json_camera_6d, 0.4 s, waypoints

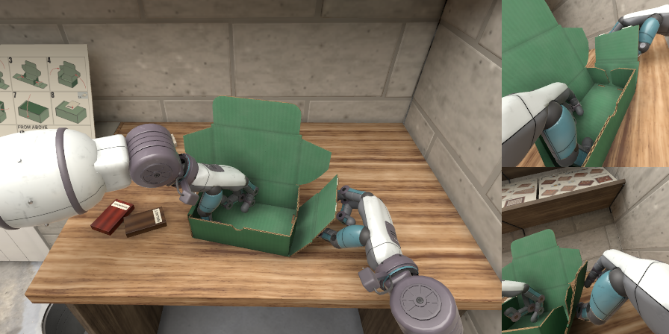R 148 92 651, -60 -2 80, 45 -84 31, 21, tips 22 29 152, 23 87 154, 9 54 89. L -42 115 715, 10 80 59, -74 46 -49, 34, tips 23 -20 137, 23 -96 140, 8 -54 93. Base. Camera 1379, -1 -76 -65
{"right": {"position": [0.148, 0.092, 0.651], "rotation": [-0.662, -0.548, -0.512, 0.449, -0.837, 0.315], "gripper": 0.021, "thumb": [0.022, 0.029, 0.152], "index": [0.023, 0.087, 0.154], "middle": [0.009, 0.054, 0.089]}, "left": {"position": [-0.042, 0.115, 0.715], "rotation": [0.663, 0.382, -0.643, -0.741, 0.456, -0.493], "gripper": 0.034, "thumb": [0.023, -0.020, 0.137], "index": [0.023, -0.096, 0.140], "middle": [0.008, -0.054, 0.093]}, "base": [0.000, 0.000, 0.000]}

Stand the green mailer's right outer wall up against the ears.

{"right": {"position": [0.121, 0.080, 0.645], "rotation": [-0.755, -0.312, -0.577, 0.266, -0.950, 0.166], "gripper": 0.027, "thumb": [0.021, 0.023, 0.154], "index": [0.022, 0.090, 0.155], "middle": [0.009, 0.054, 0.091]}, "left": {"position": [-0.044, 0.130, 0.726], "rotation": [0.668, 0.385, -0.637, -0.741, 0.422, -0.522], "gripper": 0.039, "thumb": [0.022, -0.020, 0.137], "index": [0.021, -0.104, 0.144], "middle": [0.008, -0.054, 0.093]}, "base": [0.000, 0.000, 0.000]}
